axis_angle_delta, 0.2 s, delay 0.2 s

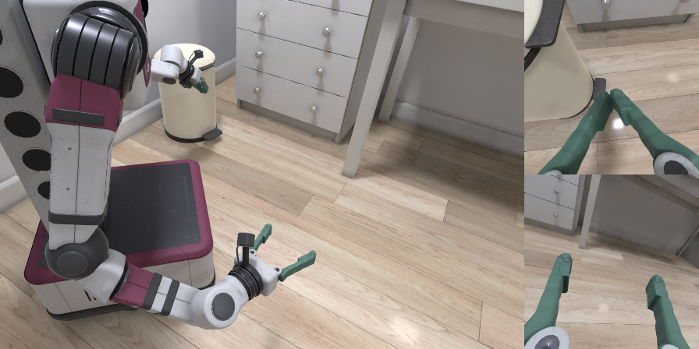R 356 -289 349, 82 57 -10, 58 -81 7, 100. L 273 514 314, 51 41 -76, 75 -64 17, 0. Camera 157 -709 926, 23 73 -65, 97 -25 6

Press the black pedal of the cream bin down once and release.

right position: 0.0 0.0 -3.8; rotation: -0.25 0.76 -0.60 0.1
left position: 0.0 0.0 -3.8; gripper: 0.0
